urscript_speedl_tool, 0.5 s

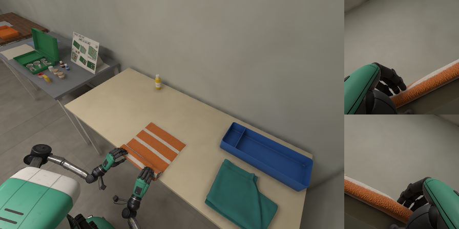R -140 952 414, 32 34 89, 21 -94 28, 37, tips 15 22 124, 21 73 125, 4 75 125, -13 73 122, -27 74 109. L -283 953 516, 75 34 57, -21 94 -28, 37, tips 15 -22 124, 21 -73 125, 4 -75 125, -13 -73 122, -28 -74 109. Base. Camera 1761, 1 74 68, 100 -1 0

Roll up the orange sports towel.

speedl(in_tool([0.001, 0.016, 0.000, 0.01, 0.01, 0.00]), a=5) # right
rq_move(190) # right
set_thumb([0.000, 0.012, -0.001]) # right
set_index([0.000, -0.010, 0.000]) # right
set_middle([0.000, -0.012, 0.000]) # right
set_ring([0.000, -0.012, 0.000]) # right
set_little([0.000, -0.011, 0.000]) # right
speedl(in_tool([0.000, -0.017, -0.001, 0.00, 0.00, 0.00]), a=5) # left
rq_move(188) # left
set_thumb([0.000, -0.017, -0.003]) # left
set_index([0.000, 0.009, -0.002]) # left
set_middle([0.000, 0.007, -0.002]) # left
set_ring([0.000, 0.013, 0.000]) # left
set_little([0.000, 0.012, 0.000]) # left
set_base([0.000, 0.000, 0.000])
